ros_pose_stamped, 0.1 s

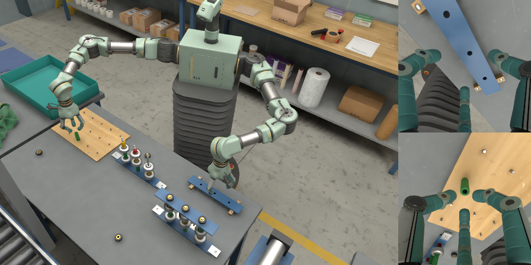R 423 -571 91, 0 0 -100, -92 39 0, 28, tips 0 -22 146, 19 11 146, -19 11 147. L 548 166 65, 0 0 -100, 92 -39 0, 77, tips 0 47 147, 40 -23 146, -40 -23 146. Base. Camera 1323 220 1136, -70 -13 -70, -24 97 5
right_pose: {position: {x: 0.4227, y: -0.5712, z: 0.0907}, orientation: {x: -0.554, y: 0.832, z: 0.000, w: 0.000}}
right_gripper: {position: 0.0284}
right_thumb: {thumb_x: 0.0000, thumb_y: -0.0224, thumb_z: 0.1462}
right_index: {index_x: 0.0190, index_y: 0.0109, index_z: 0.1464}
right_middle: {middle_x: -0.0193, middle_y: 0.0110, middle_z: 0.1467}
left_pose: {position: {x: 0.5477, y: 0.1663, z: 0.0647}, orientation: {x: -0.834, y: -0.552, z: 0.001, w: 0.000}}
left_gripper: {position: 0.0774}
left_thumb: {thumb_x: 0.0000, thumb_y: 0.0469, thumb_z: 0.1469}
left_index: {index_x: 0.0405, index_y: -0.0232, index_z: 0.1465}
left_middle: {middle_x: -0.0404, middle_y: -0.0231, middle_z: 0.1464}
base: {forward: 0.0000, left: 0.0000, turn_left: 0.000}

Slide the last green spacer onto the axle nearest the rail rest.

right_pose: {position: {x: 0.4227, y: -0.5712, z: 0.0863}, orientation: {x: -0.554, y: 0.833, z: 0.000, w: 0.000}}
right_gripper: {position: 0.0282}
right_thumb: {thumb_x: 0.0000, thumb_y: -0.0225, thumb_z: 0.1462}
right_index: {index_x: 0.0182, index_y: 0.0104, index_z: 0.1464}
right_middle: {middle_x: -0.0190, middle_y: 0.0109, middle_z: 0.1466}
left_pose: {position: {x: 0.5479, y: 0.1664, z: 0.0649}, orientation: {x: -0.834, y: -0.552, z: 0.001, w: 0.000}}
left_gripper: {position: 0.0779}
left_thumb: {thumb_x: 0.0000, thumb_y: 0.0469, thumb_z: 0.1470}
left_index: {index_x: 0.0403, index_y: -0.0237, index_z: 0.1465}
left_middle: {middle_x: -0.0402, middle_y: -0.0236, middle_z: 0.1465}
